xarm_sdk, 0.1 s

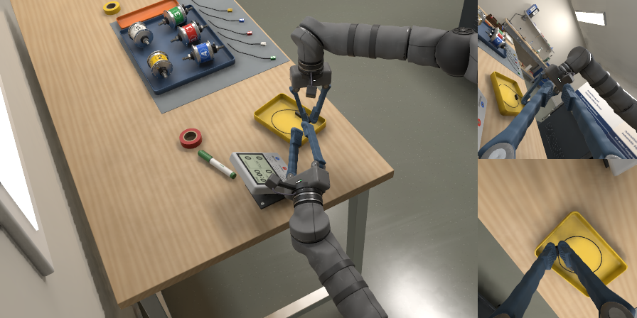R 676 -359 50, 0 10 -99, 79 61 6, 4. L 609 -201 178, 51 -84 20, -70 -27 66, 17. Camera 178 553 1088, 43 -51 -75, -84 -53 -12
right.set_servo_cartesian([675.6, -359.4, 50.4, 176.5, -4.8, 127.9])
right.set_gripper_position(28)
left.set_servo_cartesian([609.1, -200.6, 178.3, 73.5, -46.5, 43.2])
left.set_gripper_position(114)

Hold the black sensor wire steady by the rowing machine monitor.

right.set_servo_cartesian([676.4, -355.7, 71.2, 175.9, -11.9, 119.0])
right.set_gripper_position(0)
